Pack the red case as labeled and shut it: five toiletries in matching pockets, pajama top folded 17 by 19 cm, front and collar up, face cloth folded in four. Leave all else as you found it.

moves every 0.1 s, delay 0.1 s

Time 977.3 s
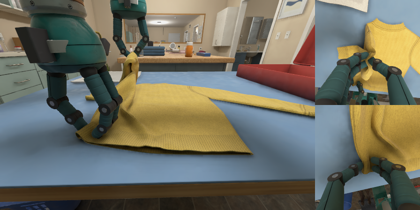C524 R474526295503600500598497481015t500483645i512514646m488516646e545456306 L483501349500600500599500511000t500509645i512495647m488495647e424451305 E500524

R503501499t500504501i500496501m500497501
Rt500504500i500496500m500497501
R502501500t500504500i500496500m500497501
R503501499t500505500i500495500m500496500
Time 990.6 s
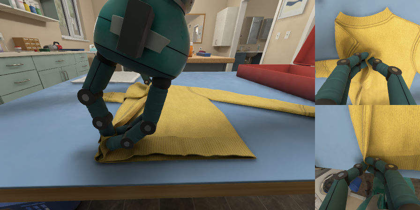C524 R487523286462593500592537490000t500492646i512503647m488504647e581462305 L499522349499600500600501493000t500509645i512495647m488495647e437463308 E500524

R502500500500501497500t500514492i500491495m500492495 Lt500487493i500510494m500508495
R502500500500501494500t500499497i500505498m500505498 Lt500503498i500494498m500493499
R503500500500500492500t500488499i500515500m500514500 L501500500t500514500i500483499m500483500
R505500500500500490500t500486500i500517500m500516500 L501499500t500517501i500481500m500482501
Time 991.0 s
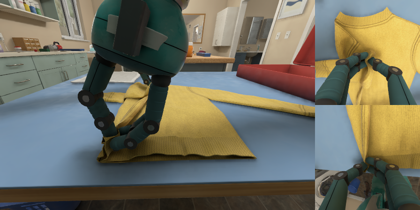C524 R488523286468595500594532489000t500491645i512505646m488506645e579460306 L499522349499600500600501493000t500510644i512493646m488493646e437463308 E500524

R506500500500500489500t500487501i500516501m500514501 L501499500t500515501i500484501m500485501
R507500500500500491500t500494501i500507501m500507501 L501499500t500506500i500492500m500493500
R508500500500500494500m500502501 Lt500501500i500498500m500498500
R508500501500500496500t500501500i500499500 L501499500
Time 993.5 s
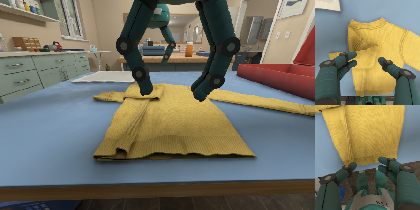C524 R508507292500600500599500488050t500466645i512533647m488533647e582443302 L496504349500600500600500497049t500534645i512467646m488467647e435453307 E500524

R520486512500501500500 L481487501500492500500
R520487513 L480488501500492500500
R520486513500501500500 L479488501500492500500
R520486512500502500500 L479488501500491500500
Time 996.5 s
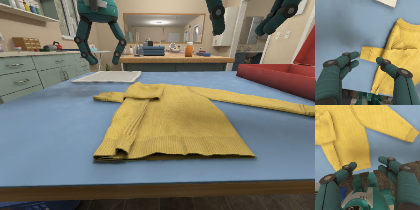C524 R534489308500600500598500482050t500466645i512533647m488533647e606438289 L464506342496600500599504513039t500529646i512473647m488472647e406453299 E500524

L494519491499507501500
L494520491499507501500
L495520492500506501500e492505496
L496520494500505500500
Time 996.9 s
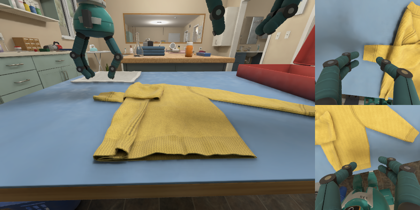C524 R534489308500600500598500482050t500466645i512533647m488533647e606438289 L461515338495600500600505503039t500529646i512473647m488472647e402456297 E500524

L498521497
L499522498
L500519499
L500514499
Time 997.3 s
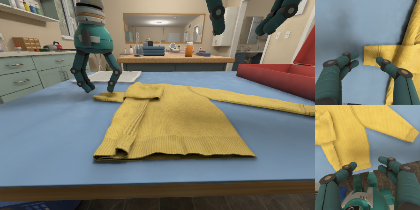C524 R534489308500600500598500482050t500466645i512533647m488533647e606438289 L461523337495600500600505500039t500529646i512473647m488472647e401460297 E500524

L500509500
L501506500
hold
hold
L499503500
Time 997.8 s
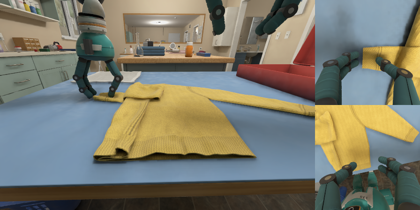C524 R534489308500600500598500482050t500466645i512533647m488533647e606438289 L461526338495600500600505500038t500528645i512473647m488472647e401461297 E500524

hold
Lt500502501
Lt500503501
Lt500497501i500504500m500505500
L500503500t500496500i500505500
L501502500t500495500i500505500m500505500
L502503500t500495500i500505500m500505500
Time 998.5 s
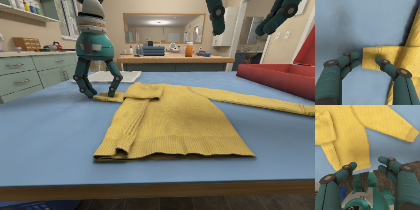C524 R534489308500600500598500482050t500466645i512533647m488533647e606438289 L461526338496600500600504500033t500526645i512476647m488475647e401461297 E500524

L502502500t500495500i500505500m500505500
L501502500t500496500i500505500m500505500
L501502500t500496500i500505500m500505500
L502502500t500496501i500505500m500505500
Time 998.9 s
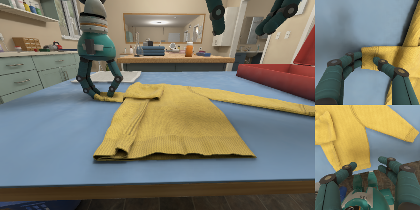C524 R534489308500600500598500482050t500466645i512533647m488533647e606438289 L462526338496600500600504500022t500520645i512481647m488481647e402462298 E500524

L502502500i500505500m500505500
L501502500t500496501i500505500m500505500
L501502500t500495500i500505500m500505500
L501502500t500495500i500505500m500506500
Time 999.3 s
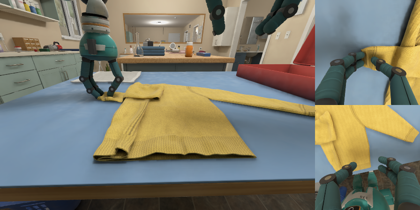C524 R534489308500600500598500482050t500466645i512533647m488533647e606438289 L463526338495600500600505500013t500516645i512486647m488485647e403462298 E500524

L502502500t500495500i500505500m500506500
L502502500t500496501i500505500m500506500
L502502500t500496501i500506500m500506500
L502502500t500496501i500506500m500506500
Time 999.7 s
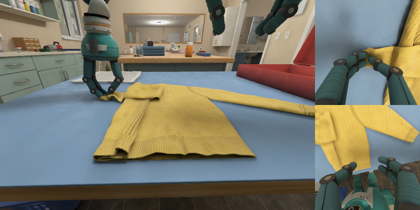C524 R534489308500600500598500482050t500466645i512533647m488533647e606438289 L464526338495600500600505500000t500509645i512492647m488492647e404462298 E500524

Lt500495500i500506499m500507499
L500502500t500494500i500507499
Lt500495498i500506498m500506498
Lt500487493i500513494m500513494
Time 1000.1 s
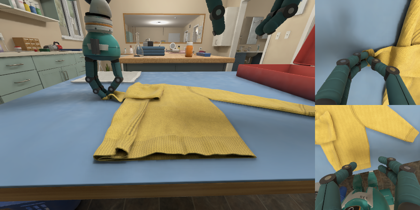C524 R534489308500600500598500482050t500466645i512533647m488533647e606438289 L465526338495600500600505500000t500506646i512494648m488494648e404462299 E500524

Lt500479488i500519490m500520490
Lt500477486i500520489m500521489
Lt500477487i500520490
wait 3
Lt500482490i500515492m500516492
L498501500t500498496i500500497m500500497
L496501500t500518500i500482499m500483499
L494499499500500499500t500524500m500480499
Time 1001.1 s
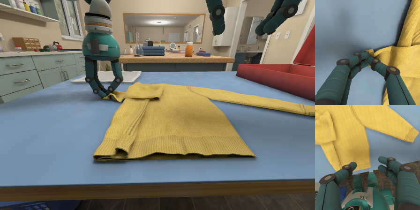C524 R534489308500600500598500482050t500466645i512533647m488533647e606438289 L465526338495600500600505500000t500506645i512495646m488495647e404462299 E500524

L496496500t500527501i500476500m500476500
L498494500500500499500t500521500i500485500m500485500
L500491500500500499500t500507500i500492500
L502490500t500499500
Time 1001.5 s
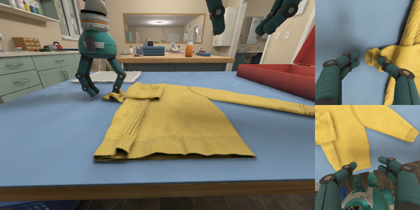C524 R534489308500600500598500482050t500466645i512533647m488533647e606438289 L463523337497600500600503500046t500535645i512471646m488471646e402461297 E500524

L503490500
L503491500500500499500
L502493501t500498500
L501494501
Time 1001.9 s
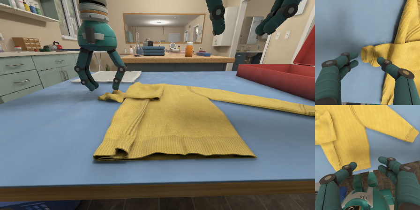C524 R534489308500600500598500482050t500466645i512533647m488533647e606438289 L464520337498600500600502500043t500531645i512471646m488471646e402459297 E500524

L501496500
L501497500
L501499500
hold
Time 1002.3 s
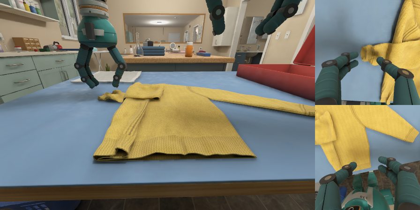C524 R534489308500600500598500482050t500466645i512533647m488533647e606438289 L465518338498600500600502500042t500530645i512471646m488471646e403459298 E500524

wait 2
L500501500
L501502500
L502504500
L502506500
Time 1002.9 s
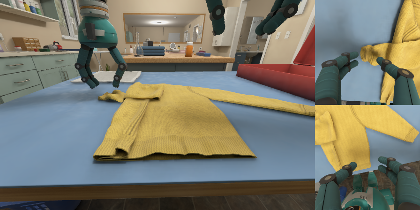C524 R534489308500600500598500482050t500466645i512533647m488533647e606438289 L465519338498600500600502500042t500530645i512471646m488471646e403459298 E500524

L503509500
L504510500
L504511500500500501500
L504511500
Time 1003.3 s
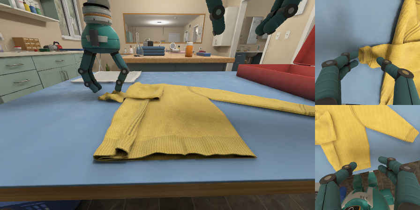C524 R534489308500600500598500482050t500466645i512533647m488533647e606438289 L466523338498600500600502500042t500530645i512471646m488471646e405461299 E500524

L503509500
L502507500
L502505500
hold
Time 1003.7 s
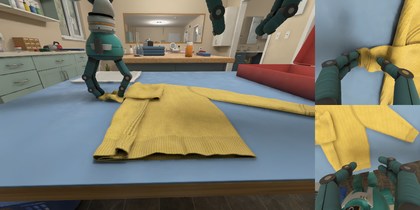C524 R534489308500600500598500482050t500466645i512533647m488533647e606438289 L468526338497600500600503500041t500529645i512471646m488471646e406463299 E500524

Lt500502501
L500503500
Lt500503501
hold
Lt500498501i500503500m500504500
Lt500497501i500504500
L501503500m500504500
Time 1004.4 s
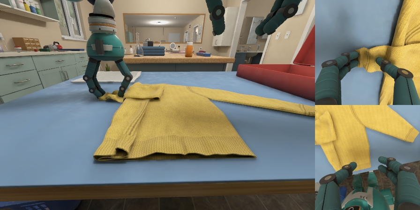C524 R534489308500600500598500482050t500466645i512533647m488533647e606438289 L468526338498600500600502500039t500528645i512471646m488471646e406463299 E500524

Lt500496500i500504500m500504500
L500503500t500496500i500504500m500504500
L500503500t500496500i500504500m500504500
Lt500496500i500504500m500504500
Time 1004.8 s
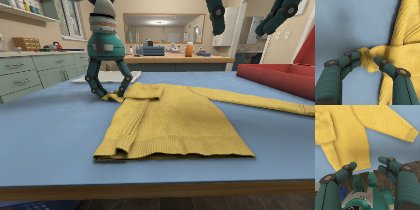C524 R534489308500600500598500482050t500466645i512533647m488533647e606438289 L469526338498600500600502500029t500523645i512477646m488476646e406463300 E500524

L500503499t500496500i500504500m500504500
L500503499i500504500m500504500
L500503500t500497501i500504501m500504501
L500503500t500497501i500504501m500504501
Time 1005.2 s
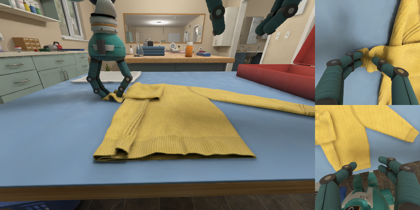C524 R534489308500600500598500482050t500466645i512533647m488533647e606438289 L469526338498600500600502500021t500519645i512481646m488481646e406463300 E500524

L500503500t500497501i500504500m500505500
L500503500t500496501i500506500m500506500
L500503500t500496500i500506499m500506499
L500503500t500496500i500505500m500506500
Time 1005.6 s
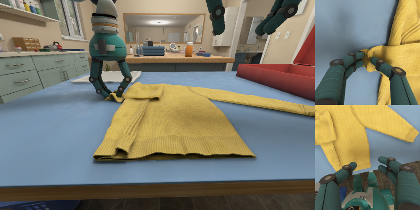C524 R534489308500600500598500482050t500466645i512533647m488533647e606438289 L470526338498600500600502500011t500514645i512486647m488486647e407463300 E500524

Lt500496500i500505500m500506500
L500503500t500496500i500505500m500505500
Lt500496501i500505500m500506500
Lt500496501i500506500m500506500
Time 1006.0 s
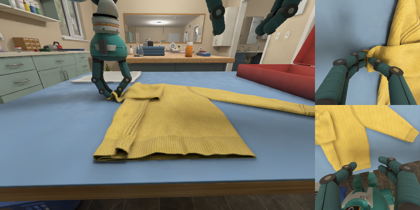C524 R534489308500600500598500482050t500466645i512533647m488533647e606438289 L470526338497600500600503500002t500510645i512490647m488491647e407463300 E500524

Lt500498500i500506499m500507499
Lt500501500i500507499m500508499
Lt500498499i500504498m500504498
Lt500490496i500509496m500509496
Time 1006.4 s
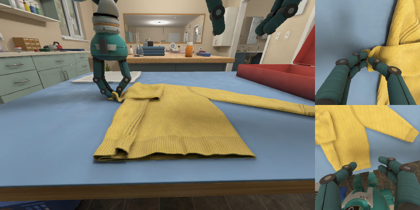C524 R534489308500600500598500482050t500466645i512533647m488533647e606438289 L470526338497600500600503500000t500510646i512493648m488494648e407463300 E500524

Lt500482491i500514493m500514492
Lt500477488i500518491m500519490
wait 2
L499502499
L500501499
L501497500
L502493500
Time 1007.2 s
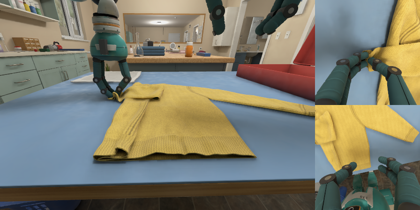C524 R534489308500600500598500482050t500466645i512533647m488533647e606438289 L470526338497600500600503500000t500508645i512495647m488495647e408463300 E500524

L503489499500500499500e501491500
L504487499
R500500500 L504486500500500499500
L505486500
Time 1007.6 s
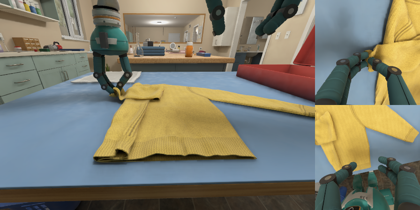C524 R534489308500600500598500482050t500466645i512533647m488533647e606438289 L472521337498600500600502500000t500508645i512495647m488495647e408460300 E500524

L505486500500500499500
L506488499
L508489499
L510490498500499501500
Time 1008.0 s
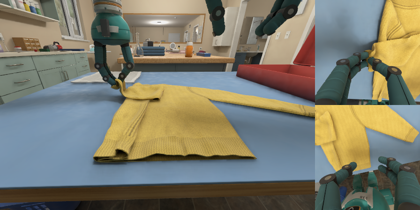C524 R534489308500600500598500482050t500466645i512533647m488533647e606438289 L474516337499600500600501500000t500508645i512495647m488495647e410457301 E500524

L511492498500498502500
L512494498500498503500
L513495498500498503500
L514497498500498503500
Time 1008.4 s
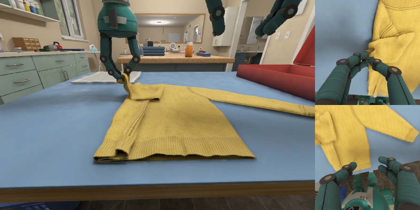C524 R534489308500600500598500482050t500466645i512533647m488533647e606438289 L479512336496600500600504502000t500508645i512495647m488495647e415455303 E500524

L514499497500498504500
L514500497500498504500
L514502497500497503500
L513504497501497503500
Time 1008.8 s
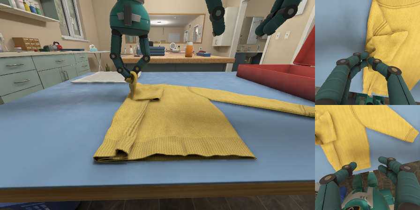C524 R534489308500600500598500482050t500466645i512533647m488533647e606438289 L485512335491600500599509506000t500508645i512495647m488495647e423455305 E500524

L513505497501497503500
L514505497501497503500
L514506497500497503500
L513507497500497503500
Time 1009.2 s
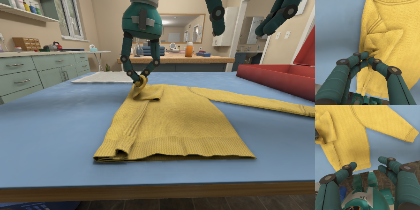C524 R534489308500600500598500482050t500466645i512533647m488533647e606438289 L491514333486599500598514510000t500508645i512495647m488495647e430456307 E500524

L513507496501497503500
L512507496501497503500
L511506497500497503500
L509504498500498502500
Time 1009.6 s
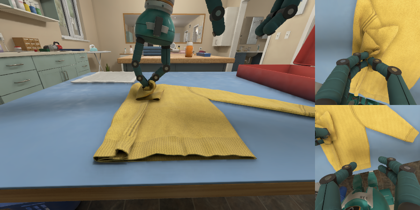C524 R534489308500600500598500482050t500466645i512533647m488533647e606438289 L496517332481598500597518515000t500508645i512495647m488495647e437457308 E500524

L506503499501499501500
L503502499
hold
hold
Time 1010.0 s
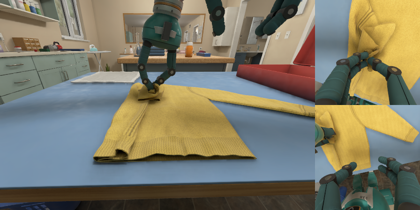C524 R534489308500600500598500482050t500466645i512533647m488533647e606438289 L498518332480598500597520517000t500508645i512495647m488495647e439457308 E500524

L501500500t500479489m500518491
L502500500t500488493i500508494m500510494
L503500499t500504498i500493498m500494498
L504500499499499499500t500516500i500483499m500483499
